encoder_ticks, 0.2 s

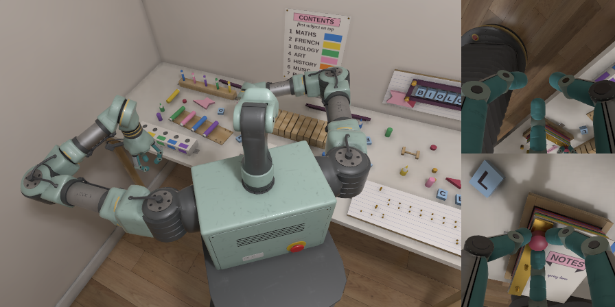R joints 87 25 -100 99 -123 95 7, 488 -91 71, -1 0 -100, -77 -63 0, 18, tips 0 -17 147, 15 9 146, -14 8 147. L joints 83 64 -68 129 -130 131 49, 369 303 215, 0 -1 -100, 85 52 0, 29, tips 0 23 147, 19 -11 147, -20 -11 147. Torso joints 366. Base. Camera -321 78 996, 64 -5 -77, -21 -97 -10
3033,2338,910,3174,646,3124,2123,18,0,-17,147,15,9,146,-14,8,147,2997,2780,1276,3515,573,3540,2602,29,0,23,147,19,-11,147,-20,-11,147,366,0,0,2048

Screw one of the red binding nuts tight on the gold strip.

2993,2343,969,3178,587,3187,2517,3,0,-10,144,7,5,143,-7,3,143,2997,2779,1276,3514,573,3540,2602,30,0,23,147,20,-11,147,-20,-12,147,366,0,0,2048
